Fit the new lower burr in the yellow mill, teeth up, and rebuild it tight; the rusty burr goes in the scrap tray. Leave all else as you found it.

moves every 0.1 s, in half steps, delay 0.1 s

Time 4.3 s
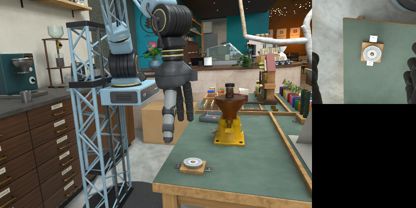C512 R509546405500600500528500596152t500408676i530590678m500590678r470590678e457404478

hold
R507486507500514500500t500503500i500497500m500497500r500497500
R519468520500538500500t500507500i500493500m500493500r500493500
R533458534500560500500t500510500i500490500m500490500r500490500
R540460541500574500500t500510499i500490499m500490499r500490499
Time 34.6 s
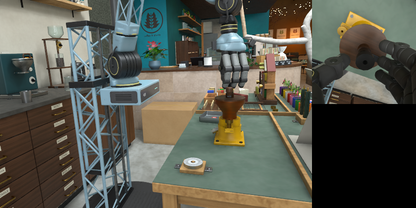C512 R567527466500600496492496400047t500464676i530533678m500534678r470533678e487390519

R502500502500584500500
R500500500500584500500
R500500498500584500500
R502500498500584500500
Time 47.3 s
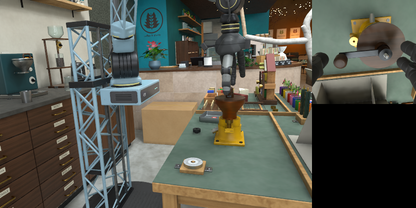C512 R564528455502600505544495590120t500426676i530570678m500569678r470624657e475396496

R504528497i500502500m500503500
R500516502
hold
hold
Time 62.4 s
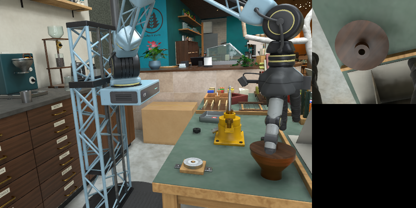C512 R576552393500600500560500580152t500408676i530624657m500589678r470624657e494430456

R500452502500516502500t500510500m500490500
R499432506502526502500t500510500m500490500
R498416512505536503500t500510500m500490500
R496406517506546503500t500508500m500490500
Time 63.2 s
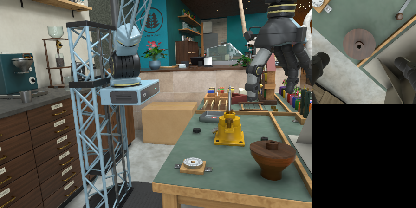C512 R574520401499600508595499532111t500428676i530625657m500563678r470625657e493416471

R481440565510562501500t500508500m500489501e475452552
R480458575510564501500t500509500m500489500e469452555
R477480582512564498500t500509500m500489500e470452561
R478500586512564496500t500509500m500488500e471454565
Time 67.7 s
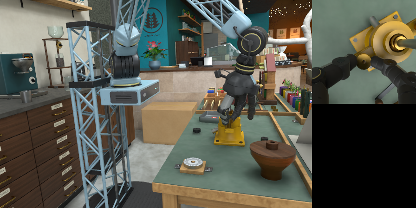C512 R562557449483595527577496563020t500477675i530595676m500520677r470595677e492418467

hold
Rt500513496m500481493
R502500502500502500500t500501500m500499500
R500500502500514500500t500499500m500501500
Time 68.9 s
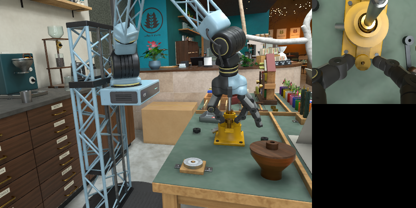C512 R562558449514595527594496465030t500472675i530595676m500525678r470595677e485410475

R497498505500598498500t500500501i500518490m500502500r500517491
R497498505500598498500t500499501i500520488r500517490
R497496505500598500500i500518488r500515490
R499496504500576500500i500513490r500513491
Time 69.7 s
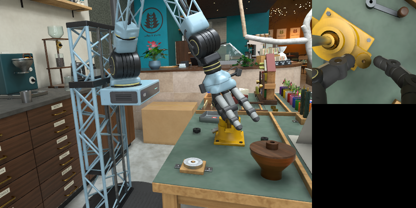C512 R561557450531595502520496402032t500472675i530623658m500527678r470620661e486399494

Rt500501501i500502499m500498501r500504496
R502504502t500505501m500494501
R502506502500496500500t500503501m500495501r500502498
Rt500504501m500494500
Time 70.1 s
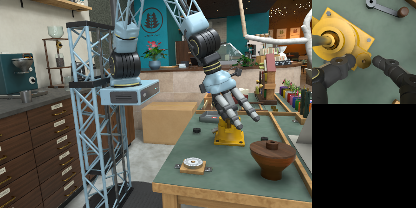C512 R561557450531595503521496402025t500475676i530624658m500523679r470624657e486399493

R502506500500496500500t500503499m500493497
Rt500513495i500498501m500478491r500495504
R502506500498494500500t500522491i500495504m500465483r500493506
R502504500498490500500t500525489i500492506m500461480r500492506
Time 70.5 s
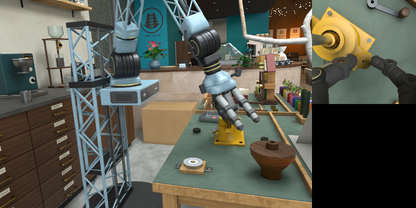C512 R561557450531595503523496403021t500477675i530618663m500521678r470621660e486399493

R502502500500482500500i500493505r500492506
R502502498500470500500i500496503r500492506
R502502498500448500500i500499501r500492505
R504502497500422500500r500492505
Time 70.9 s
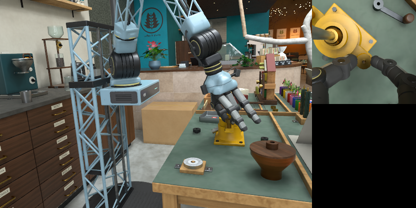C512 R561557450530595509544495410020t500477675i530608671m500521678r470611667e484401489

R505504495500406500500i500501499r500492505e489536435
R506502497500400500500r500492504
R506502497500398500500r500492504
R508504499502398502500i500497502r500493504
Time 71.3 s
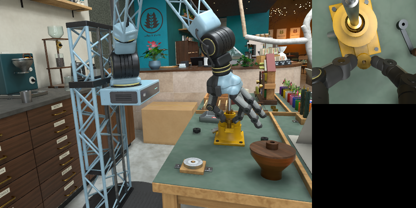C512 R561557449519595525588495452020t500477675i530608670m500521678r470602672e483406479

R508502501502398502500i500495503
R508504501500400500500r500495503
R506504503500400500500
R507502505500398500500
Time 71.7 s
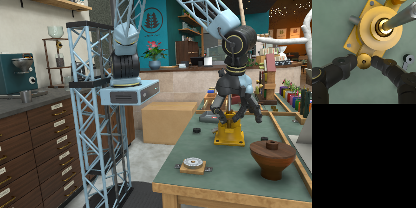C512 R562557449497595531597495523020t500477675i530604673m500521678r470596676e487414470

R506502503500420502500i500498501
R505502503500460500500
hold
R502502502500498500500i500498501
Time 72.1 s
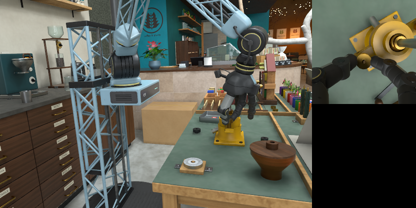C512 R562557449484595527577495563020t500477675i530602673m500520677r470595676e491418467

hold
Rt500513495i500499500m500480492
R502502502500504500500t500501500i500501500m500499500
R502504502500514500500t500499500m500501500
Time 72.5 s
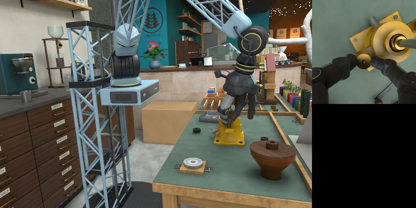C512 R562557449484595527578495562021t500476675i530601674m500521678r470595676e491418467

R500504502500530500500e488498498
R498502500500554500500t500500499m500501500
R496500501500578500500m500501500
R496498501500594500500t500498500m500504500
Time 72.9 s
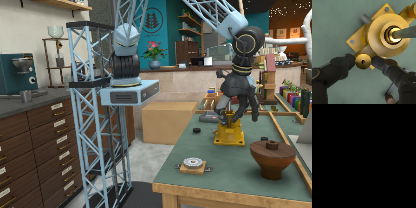C512 R562558449492595530593496537026t500473675i530602674m500522678r470595676e489417467

R496498501500600498500t500498500
R494500501500600498500m500502500
R494500501500600498500
R494498503500600500500i500506496m500501500r500509496
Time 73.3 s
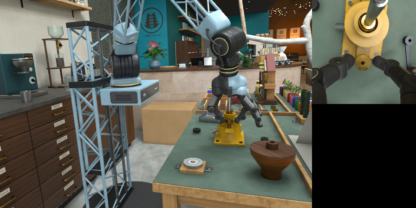C512 R562558449514595528594496466031t500471675i530602674m500525678r470595676e485410474

R494498503500598500500i500513491m500502500r500517491
R497498505500598498500r500520488
R499496504498598498500i500511492r500519487
R497496505498578500500t500499501i500511491r500513490
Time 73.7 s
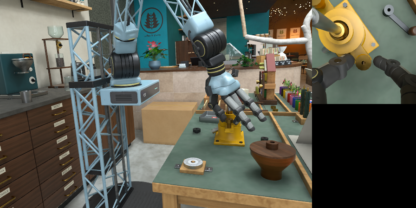C512 R561557449530595508537496407032t500472675i530615665m500527678r470615665e485401489

R501498506500538500500r500508493
Ri500506495
Rt500497501r500505496
R502502502t500497501r500505496
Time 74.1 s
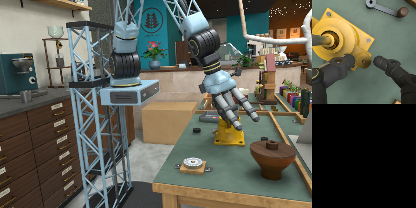C512 R561557450531595503520496402032t500472675i530623658m500527678r470619662e486399493

R502504502t500502501i500501499m500497500r500506495
R502506502500496500500t500504501m500495500
R502506502500494500500
R502506500t500501500m500495500
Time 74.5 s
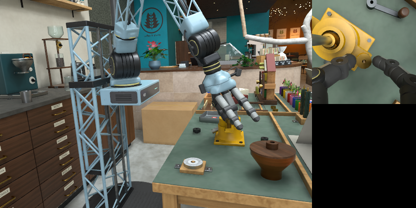C512 R561557450531595503521496402026t500475676i530624657m500524678r470624658e486399493

R502506500498492500500m500499500
R502506500498488500500t500507498i500497503m500489496r500499501
R502506498498466500500t500514495i500493506m500479491r500495504
R503504495500428502500t500518493i500493506m500472487r500491507
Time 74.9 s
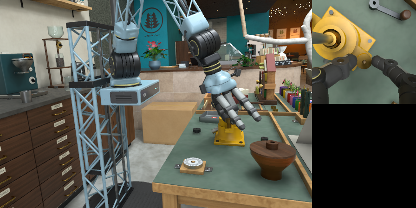C512 R561557450531595505528496404023t500476675i530624658m500522678r470623658e485400492

R505504495500400502500i500492506m500473488r500492507
R505504495500392500500i500492506r500492506e490540427
R506502497500390500500i500492506m500474489r500492506
R508502497502390500500t500518493i500492505r500492505
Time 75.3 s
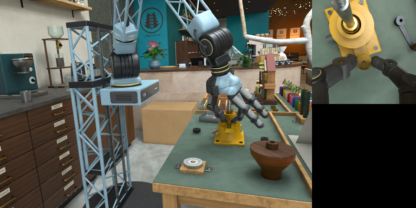C512 R561557449518595525588495453021t500477675i530612667m500521677r470612667e483407477

R508502499502390500500i500492505r500492505
R508502499500390500500i500493505r500494504
R508502501500390500500i500492504r500494504
R508502503500390500500i500496502r500496502
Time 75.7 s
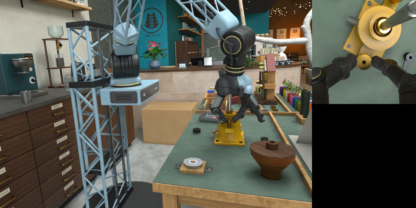C512 R562557449495595531596495529021t500477675i530604673m500521677r470604673e488415469

R506502503500414500500i500500499r500499500
R504502501500456502500i500497501r500500499
Rr500498501
Ri500494503m500475490r500496502
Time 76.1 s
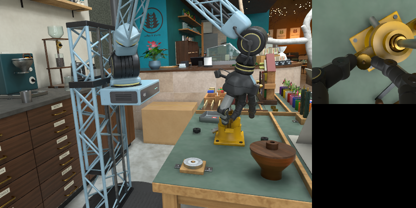C512 R562557449484595527578496563021t500477675i530599674m500521677r470601673e491418467

Ri500495502r500495502
Rt500509497i500499500m500487496r500499500
R502502502500502500500t500501500i500503499m500499500r500503498
R502502502500512500500t500499500m500501500r500504498
R500502500500528500500
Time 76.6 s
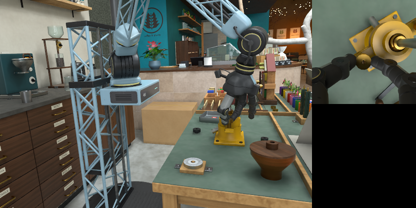C512 R562557449485595527580496559024t500474676i530599675m500521677r470600674e491418467

R498500498500552498500t500500499m500501500e478490503
R496500499500578498500m500501500
R494500499500594500500t500499499m500503500
R496500501500598500500
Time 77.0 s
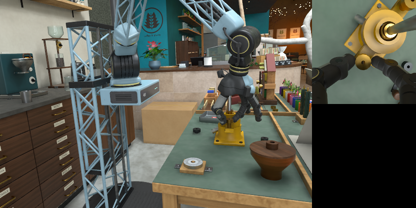C512 R562558449500595531599496511027t500473675i530599675m500523677r470601673e487414470

R496498501500600498500
R494498501500600498500
R494498503500600498500
R497500505500598500500i500508495m500501500r500508496
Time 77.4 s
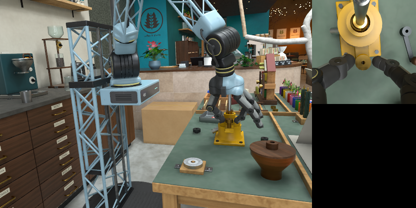C512 R562558449522595522580496441029t500472675i530599675m500525677r470601673e483406479

R494498503500598500500t500499501i500514491r500514492
R497496505500598500500i500519488m500502501r500516489
R497496505500576500500i500515489r500512491
R501496506498538500500t500498501i500510492r500510492
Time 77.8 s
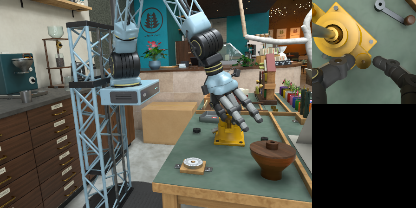C512 R561557450531595504525496403031t500472675i530619662m500526678r470617663e485400492

R502500502i500505496m500501500
Rt500497501i500505496
Rt500497501i500505496
R502504502t500502500i500505496m500497500r500502498
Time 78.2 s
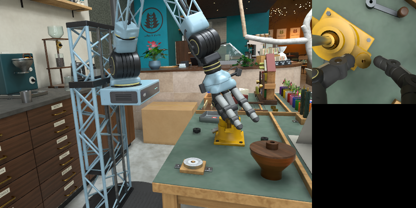C512 R561557450531595502521496402032t500472675i530621660m500527678r470623658e486399494

R502506502500496500500t500504500m500496500
Rm500496500r500501499
R502506500500494500500t500503500m500496500
R502504500500492500500t500498501m500496500
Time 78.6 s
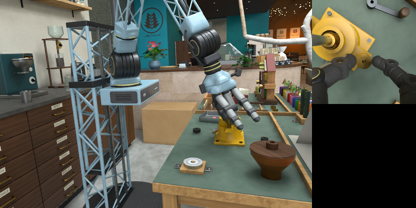C512 R561557450531595503522496403025t500475675i530624657m500524678r470625657e486399493

R502504500500490500500t500502500m500495499
R502504498498466500500t500509497i500496504m500485494r500495504
R502506498498428500500t500516494i500493506m500475489r500493506
R503504495500400500500t500518493i500493506m500473488r500493506
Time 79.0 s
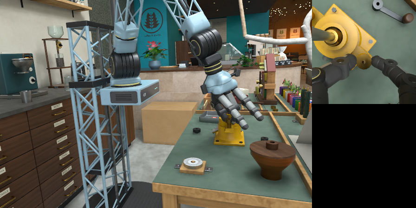C512 R561557450529595510547495412022t500476675i530621660m500522677r470621660e484401488

R505502495502392500500i500492506m500473489r500492506e488542427
R506502497502390500500i500492506r500492506
R506502497500390500500i500492506r500492506
R508502499500392500500i500492505r500492505
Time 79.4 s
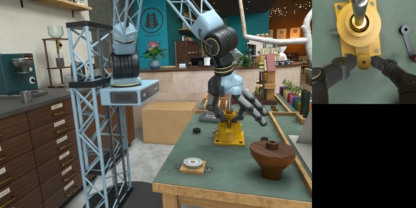C512 R561557449516595527592495462021t500476675i530613666m500521677r470613666e483408477

R508502499500392502500i500492505r500492505
R508502501500392502500i500494504r500493504
R506502503500390500500i500493504r500493504
R506502501500414500500e521526477
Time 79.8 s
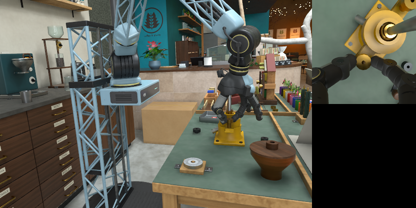C512 R562557449492595530592496538021t500476675i530605672m500520677r470604672e488415469

R504502501500456502500i500498501r500495502
Ri500498501m500475489
R502502500500498500500i500498501r500497501
R502502500r500496502
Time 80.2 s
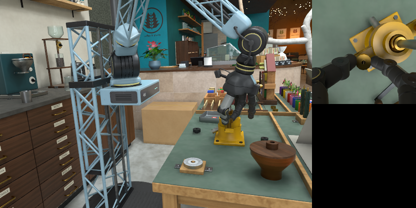C512 R562557449484595527578496563021t500476675i530600675m500521677r470597675e491419466

Rt500509497i500499500m500487495r500499501
R502502502500502500500t500499500i500502499m500499500r500501499
R502502500500514500500i500502499m500501500r500502499
R500502500500530500500
R498502500500552500500t500500499m500501500
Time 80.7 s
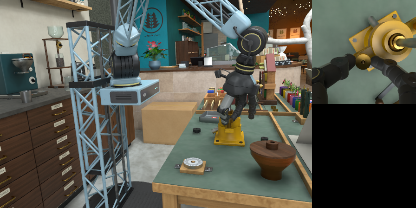C512 R562557449486595528582496557024t500474675i530601674m500522677r470597675e490418466

R496500499500578500500m500501500
R496498499500594498500t500498500m500503500
R494498499500600498500t500499500m500502500
R494498501500600498500
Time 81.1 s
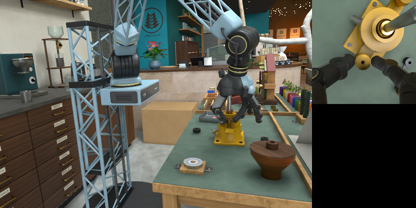C512 R562558449503595531600496502028t500472675i530601674m500523677r470598675e485412472

R496500503500600500500i500506497m500502500r500506497
R494500503500598500500i500507496r500508496
R494500503500598498500i500513491m500502500r500515491
R494498503500598498500t500499501i500512492m500502501r500516489
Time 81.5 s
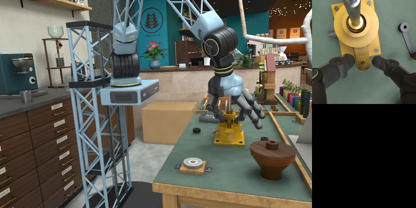C512 R562558449521595523581496441030t500472675i530605672m500525677r470602673e483406479

R497496505500600500500i500513490r500515489
R499496506500578500500t500499501i500510492r500511491
R501496506498536500500r500507494
R503500504498508500500t500497501i500503497r500504497
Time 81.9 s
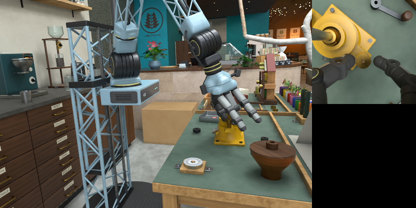C512 R561557449531595504525496403031t500473675i530618663m500527678r470620661e485400492

R502502500t500497501i500503497
Rt500496501
Rt500502501i500508493m500496500r500501499
R502506502500496500500t500504501m500495500
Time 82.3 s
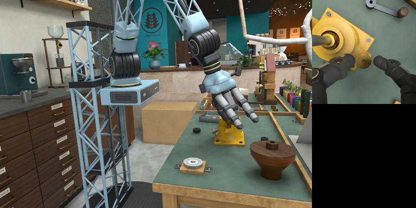C512 R561557450531595502521495402031t500472675i530617663m500527678r470624657e486399493

Rm500494500
R502506500500496500500t500499501m500494500
R502506500500492500500t500503499i500503497m500494498r500499501
R502506500500488500500t500510496i500499501m500483493r500494505
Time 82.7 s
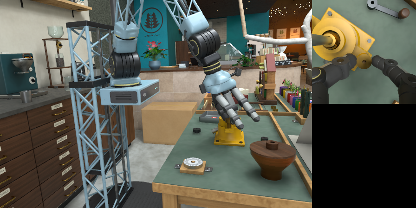C512 R561557450531595504524496403024t500475676i530622660m500523679r470625657e485399492

R502506498500466500500t500517493i500495504m500474488r500493506
R504506497498428500500t500518493i500492506m500472488r500492506
R503504495500402500500t500518493i500491507m500472488r500492506e482536432
R503504495500392502500i500492506r500492506
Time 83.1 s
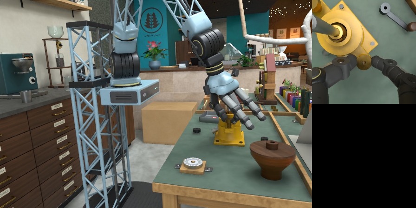C512 R561557450527595516563495422021t500477675i530614666m500521677r470616664e483403484

R505504495500390500500i500492505r500492505
R508504497500390500500i500496503r500492505
R508504497500390500500i500496502r500492505
R508504499500390500500i500496502r500492505
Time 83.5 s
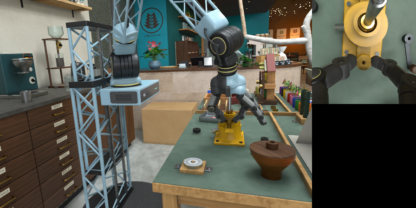C512 R562557449507595530599495490021t500476675i530608670m500521677r470606670e485412472

R508502501500390502500i500498501r500492505e527540460
R508502501500390502500i500496502r500492504
R506504501500414500500i500495502
R504502501500456500500
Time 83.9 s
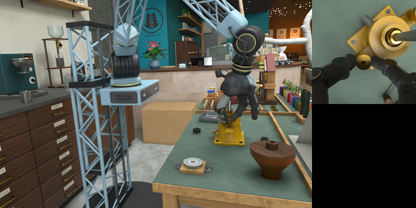C512 R562557449485595527581495559021t500476675i530602673m500521677r470597675e490418466

Ri500495502r500497501
Ri500495502
hold
R502504500500500500500t500509497i500499500m500486495r500501500
R502504500500502500500t500501500i500503499m500499500
